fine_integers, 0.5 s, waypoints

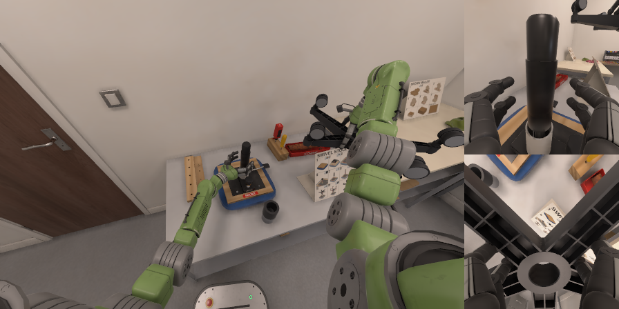R 583 -550 1122, 0 0 -100, 86 -51 0, 118, tips 17 -64 145, 18 70 144, -18 45 146, -18 -40 146. L 672 -129 934, 65 -76 0, -76 -65 0, 89, tips 19 53 146, 18 -52 146, -18 -53 146, -18 53 146. Base. Camera 118 -13 1552, 70 -7 -72, -10 -100 0
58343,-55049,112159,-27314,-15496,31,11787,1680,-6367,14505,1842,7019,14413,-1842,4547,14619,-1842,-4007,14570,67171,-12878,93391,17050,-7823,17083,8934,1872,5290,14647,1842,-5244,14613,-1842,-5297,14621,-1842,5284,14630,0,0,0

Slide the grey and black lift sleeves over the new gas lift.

58201,-54939,112690,-27396,-15541,201,10313,1959,-164,13705,1342,-680,13513,-2142,-2651,10419,-2142,2791,10670,61373,-8526,92364,16856,-8318,16574,8959,1877,5286,14652,1842,-5256,14608,-1842,-5351,14605,-1842,5302,14607,3,4,4
